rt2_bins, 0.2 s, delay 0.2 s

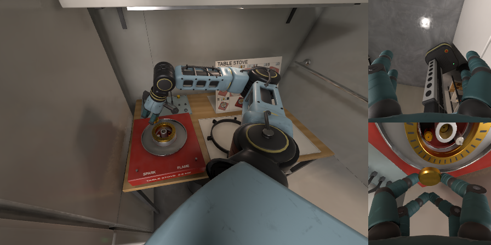R 465 -264 1009, 39 15 -91, -38 93 -1, 29, tips 19 -22 130, 19 23 131, -19 4 129, -19 -7 130. L 156 459 1133, -5 7 -100, 83 -55 -8, 112, tips 19 66 131, 19 -66 131, -19 -66 131, -19 66 131. Base. Head -50 47. Camera 102 -61 1396, 44 -52 -74, -76 -64 0

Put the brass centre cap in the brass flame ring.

0 128 128 127 128 128 129 222 128 128 128 128 128 128 128 128 128 128 128 128 128 128 128 128 128 128 0 128 128 128 128 128 128 128 128 128 128 128 128 128 128 128 128 128
